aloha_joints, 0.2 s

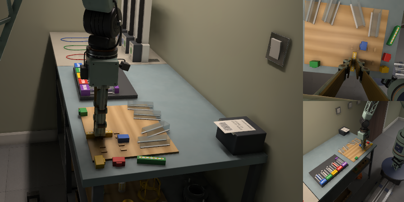R joints 16 32 126 1 21 57, 607 -160 905, 0 1 -100, -96 -29 0, 15. Torso joints 113. Base. Camera -332 -293 1438, 91 -2 -41, 1 -100 9
[0.273, 0.566, 2.204, 0.014, 0.374, 0.992, 0.08, 0.113, 0.000, 0.000, 0.000]

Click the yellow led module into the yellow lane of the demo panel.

[0.267, 0.552, 2.183, 0.012, 0.408, 1.000, 0.00, 0.113, 0.000, 0.000, 0.000]
